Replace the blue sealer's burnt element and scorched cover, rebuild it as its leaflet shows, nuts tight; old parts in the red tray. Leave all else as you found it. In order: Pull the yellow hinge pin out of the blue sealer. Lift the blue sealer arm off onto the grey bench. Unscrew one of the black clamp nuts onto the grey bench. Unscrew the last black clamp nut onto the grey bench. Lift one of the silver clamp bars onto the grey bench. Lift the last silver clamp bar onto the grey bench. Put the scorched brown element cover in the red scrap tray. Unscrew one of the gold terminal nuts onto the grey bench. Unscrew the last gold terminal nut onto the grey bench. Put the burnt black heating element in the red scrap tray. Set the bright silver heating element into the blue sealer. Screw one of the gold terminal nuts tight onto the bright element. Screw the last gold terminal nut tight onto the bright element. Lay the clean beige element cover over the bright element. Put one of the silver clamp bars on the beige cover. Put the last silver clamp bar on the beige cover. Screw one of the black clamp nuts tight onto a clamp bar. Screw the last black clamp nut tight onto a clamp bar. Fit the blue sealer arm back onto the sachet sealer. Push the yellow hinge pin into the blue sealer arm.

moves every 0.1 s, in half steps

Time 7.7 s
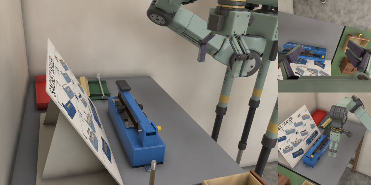C524 R552549408500600500548500412120e520521485

hold
B505501500
B518502500
B531504500
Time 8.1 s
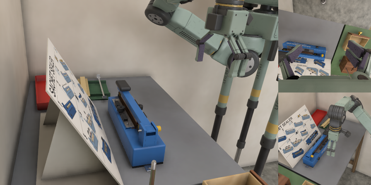C524 R548549405499600499548500412120e517521484

B536505500
B528504500
hold
hold
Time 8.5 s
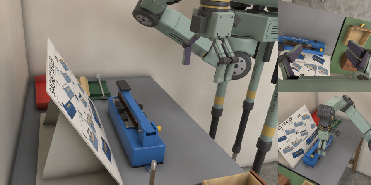C524 R540550399500600500548500412120e508521477

hold
hold
hold
hold
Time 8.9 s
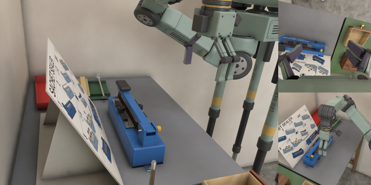C524 R541549399500600500548500412120e508521477

R497500500500500500460
R486500497500502500460
R468500492500504500460
R438500487500508500460
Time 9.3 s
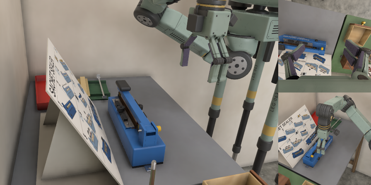C524 R537549399500600500547500412110e508522477

R410502481500510500460
R389512476500514500460
R379526472500514500460
R380550473501514501460
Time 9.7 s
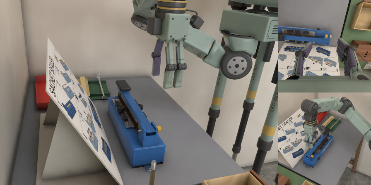C524 R512553393501600500538500407070e506526476

R386574476500514503460
R413588481499512501460e486536502
R441592487499508501500e494516511
R468592492e495514515
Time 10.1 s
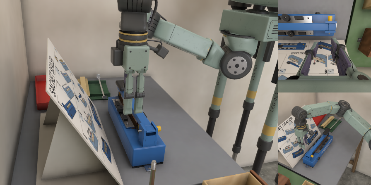C524 R495572390501600501530500405033e503533476

R486590497e491528517
R497572500e490532512
R500550500
R501526499
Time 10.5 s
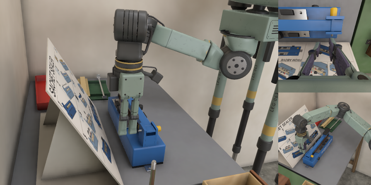C524 R494585390500600500531500405025e502539478

hold
hold
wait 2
R503500503
R506500503
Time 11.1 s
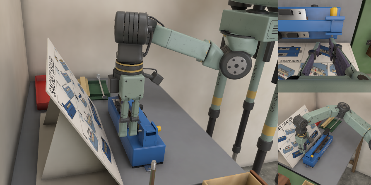C524 R495586390500600500531500405025e502539479

R511500503
R514500503
R511498503
R508496503
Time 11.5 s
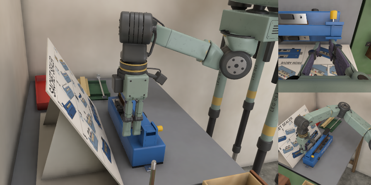C524 R497586390500600500531500405025e502539480

R504486502
R501472501
R500458500
R503452500
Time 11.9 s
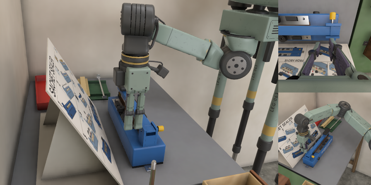C524 R498580391500600500531500405025e502536479

R517466500
R535486502
R561496506
R578498509
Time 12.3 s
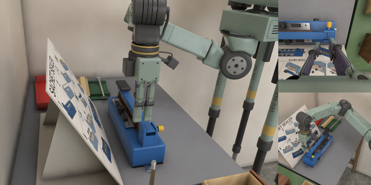C524 R503575391500600500531500405025e503533480

R576500507
R564500506
R540502504
R518504502
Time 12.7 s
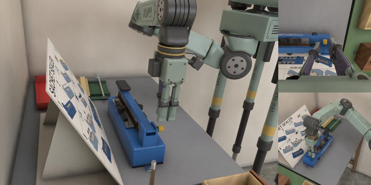C524 R518575392500600500531500405025e504532480

R506516500
R503532500500500500500
R500542500
R500542500
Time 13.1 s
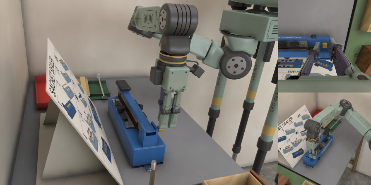C524 R519581392500600500531500405025e503534480

R500528500
hold
hold
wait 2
R500500500500500500484
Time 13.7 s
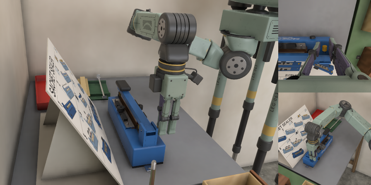C524 R519585392500600500531500405025e503536481

hold
hold
hold
hold
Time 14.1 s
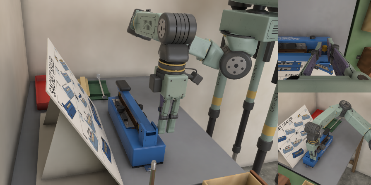C524 R519585392500600500530500405014e503536481

hold
R500500500500500500495
hold
R503498500
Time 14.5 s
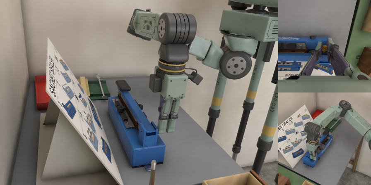C524 R519585392500600500531500405013e503536481

R508498503
R520500506
R529500511
R536500512
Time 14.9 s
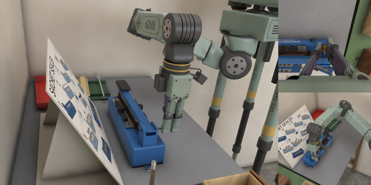C524 R523585394500600500531500405013e503535481

R538500514
R534500512
R524498508
R521504502
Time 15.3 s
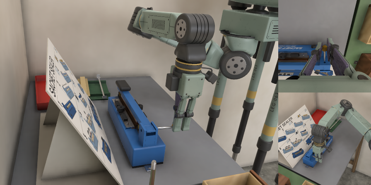C524 R530585396499600500531500405013e503534482

R523512495
R527532488
R536556482
R533576485
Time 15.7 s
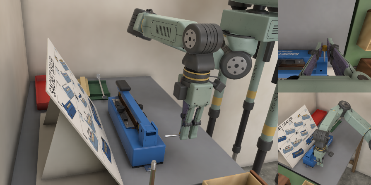C524 R536592394500600500530500405013e502536477

R520580492
R506570497
R500546500
R500524500
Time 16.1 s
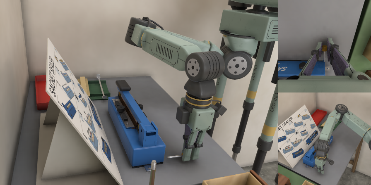C524 R538606393500600500531500405013e501542475

R500510500
hold
hold
R500500500500500500523
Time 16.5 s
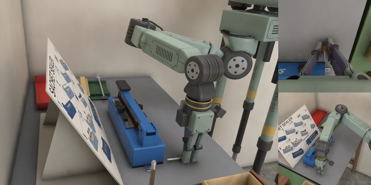C524 R538607393500600500531500405013e501543475

hold
hold
hold
hold
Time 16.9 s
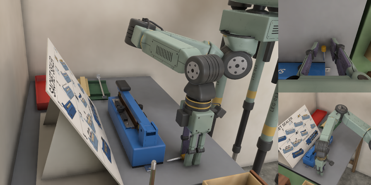C524 R538607393500600500530500405036e501543475

hold
R500492500
R500478500
R491456508500510500500
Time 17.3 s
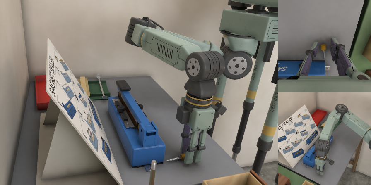C524 R538605393500600500531500405036e501542475

R477432519500526500500
R455416534500548500500
R434410552501572499500
R414410569501592499500
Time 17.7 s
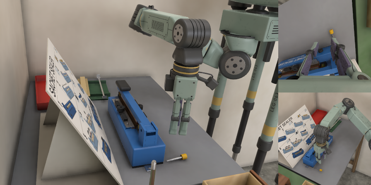C524 R527586402500600500488500401036e504533487

R403414578500604500500e535456597
R398428581500610500500e530480590
R399454580501608499500e532484577
R411478571503598500500e532480563
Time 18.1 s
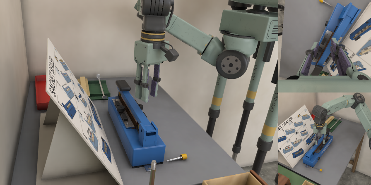C524 R506573419501600499421500439036e511527506

R428494558503580500500e527482546
R451512538501554501500
R473534521501528501500
R490548507501510501500
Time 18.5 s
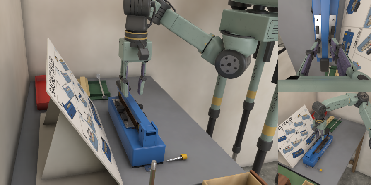C524 R497577426500600500405500469036e515525514

R497556503
R500546500
R501526499
R501510499
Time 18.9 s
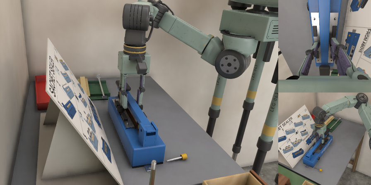C524 R497585426500600500405500470036e514529515

hold
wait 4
R500500500500500500464
hold
hold
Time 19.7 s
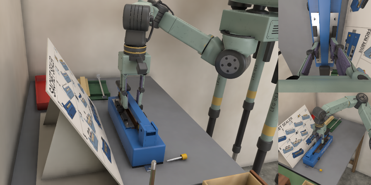C524 R497585426500600500405500470030e514529515

hold
hold
hold
hold
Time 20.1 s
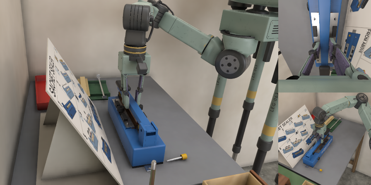C524 R497585426500600500405500470024e514529515

hold
R500492500
R500480500
R500462500
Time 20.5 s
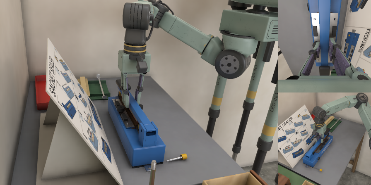C524 R497584426500600500405500470024e514529515

R500450500
R511456500e504488496
R527474499e494510500
R555490497e493516501
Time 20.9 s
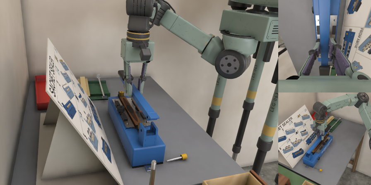C524 R499575426500600500405500470024e514527514

R584496495
R608500494
R622504494
R625520494e485512481
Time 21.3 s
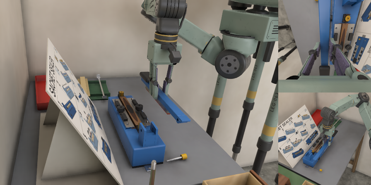C524 R518575425499600500405499470024e515525514

R626544493e474524470
R605566494e475520465
R582582496e467540460
R555586497e467552465
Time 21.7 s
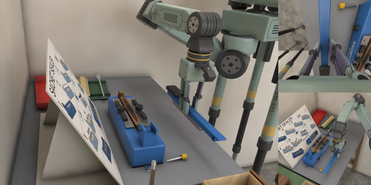C524 R543588423499600500405499470024e510531507

R528582498
R510560499
R504534502
R500512500
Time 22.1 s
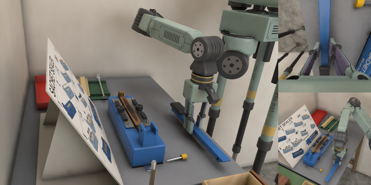C524 R547602423500600500405500470024e506537504

R500502500
R500500500
hold
hold
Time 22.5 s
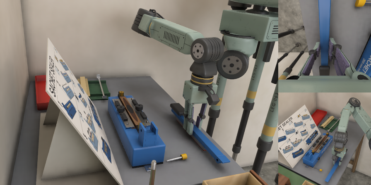C524 R547603423500600500405500470024e506537504

R500500500500500500510
R500500500500500500507
hold
hold
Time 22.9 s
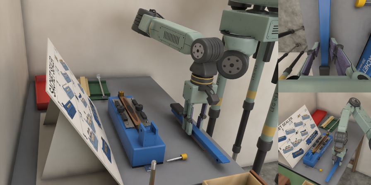C524 R547603423500600500405500470031e506537504

R500492500
R500478500
R497456500500506500500
R493432501500512500500
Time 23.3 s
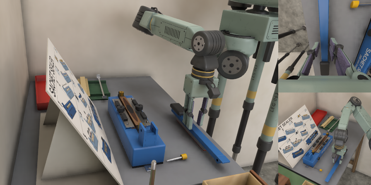C524 R547596423500600500404500473031e507535504

R486424502500530500500
R474432505500554500500e523462525
R462452506501578499500e514486523
R449476507501598499500e516490529
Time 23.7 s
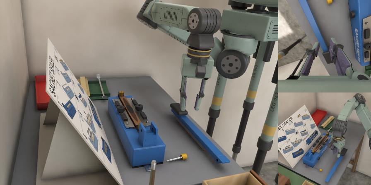C524 R541583424500600500401500517031e511529509

R442492509500610500500e512502527
R440498510501614501500e511504526
R443500510501612501500e508504523
R440500510501616501500e511498520
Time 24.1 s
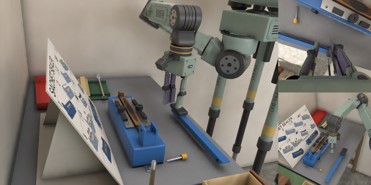C524 R528582426500600500447500585031e514530515

R442500509500616500500e509500519
R445500509500612500500e508500514
R443502510501612501500e505502511
R442500511501616501500e507498510
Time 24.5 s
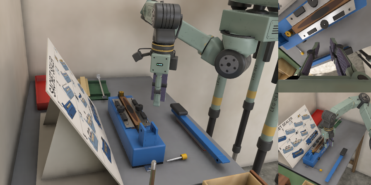C524 R515583429501600500529500596031e515530518

R445500509501610501500e503502509
R447500509500604503500e508490506
R456500509501588501500e514478506
R467498506500568500500e514476503
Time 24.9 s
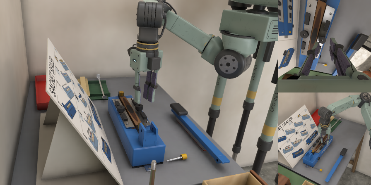C524 R505583431501600500584499553031e517528520

R480502502500542500500e508484500
R490508501500518503500e503496500
R497518500500506503500
R500530500
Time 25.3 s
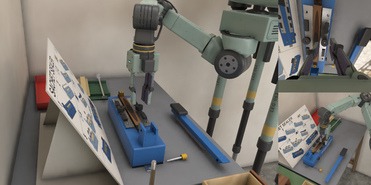C524 R503585431500600500591500541031e518526520

R500528500500500500500
R500516500
hold
hold
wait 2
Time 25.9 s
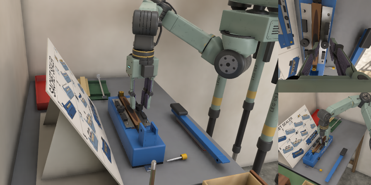C524 R503588431500600500591500541031e517528520

R500500500500450500484
R500500500500400500500
R500500500500382500500
R501500499500380500500
